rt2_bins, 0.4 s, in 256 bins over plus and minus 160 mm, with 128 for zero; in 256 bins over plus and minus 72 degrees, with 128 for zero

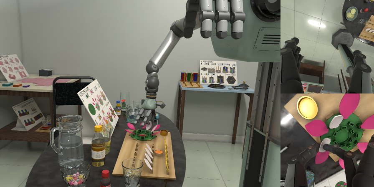R 304 -455 64, 7 10 -99, 66 74 12, 6, tips 0 -27 145, 23 101 130, 0 -2 138, -23 103 129. L 376 413 550, 0 0 -100, 0 -100 0, 126, tips 0 76 145, 23 -74 147, 0 -74 147, -23 -74 147. Base. Camera 537 823 530, -14 -97 -22, -99 13 3

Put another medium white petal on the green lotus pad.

0 128 128 128 128 128 128 226 128 125 128 128 128 128 128 128 128 128 128 128 128 128 128 128 128 128 0 128 128 128 128 128 128 128 128 128 128 128 128 128 128 128
